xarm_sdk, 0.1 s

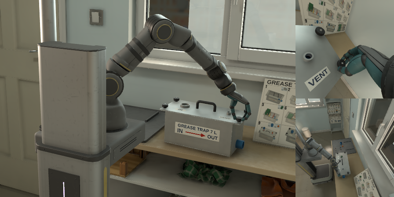R 414 -402 170, 0 1 -100, 22 -98 -1, 19, tips 12 24 104, 18 57 105, 3 55 105. Base. Camera -1167 -706 692, 88 39 -28, 42 -91 3
arm.set_servo_cartesian([413.6, -401.5, 170.0, -179.4, -0.4, 12.6])
arm.set_gripper_position(202)
arm.move_thumb(12.2, 24.1, 103.7)
arm.move_index(18.2, 56.8, 104.9)
arm.move_middle(3.4, 54.9, 104.5)
base.move(0.0, 0.0, 0.0)

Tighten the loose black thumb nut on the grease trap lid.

arm.set_servo_cartesian([415.3, -401.5, 171.6, -180.4, 0.1, -14.4])
arm.set_gripper_position(51)
arm.move_thumb(15.2, 32.0, 101.7)
arm.move_index(17.2, 50.8, 102.8)
arm.move_middle(3.4, 52.9, 103.5)
